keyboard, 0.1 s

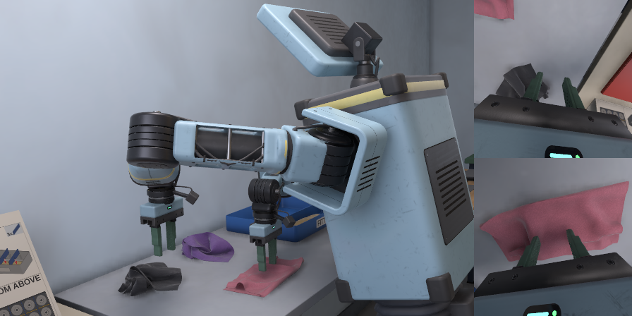R 63 498 1379, 0 100 -1, -51 0 -86, 53. L -199 390 1224, -1 100 1, -53 0 -85, 40. Base. Camera 534, -1 14 99, 100 5 0

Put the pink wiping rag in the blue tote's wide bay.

R> f6
